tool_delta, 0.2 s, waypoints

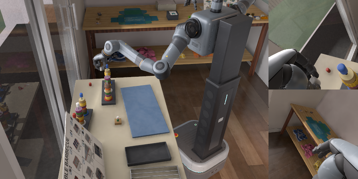R 458 728 2118, 0 100 0, -54 0 84, 96, tips 17 -13 122, 29 106 123, 6 107 125, -18 107 121. L -233 927 1500, -1 100 0, 90 1 -44, 11, tips 17 -34 123, 25 -62 125, 6 -61 124, -13 -42 57. Base. Camera 1121, -1 60 80, 100 1 0

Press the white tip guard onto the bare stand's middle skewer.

R500500500 L493535489499500500489t501490497i500505499m500505498r500501500 B500500500
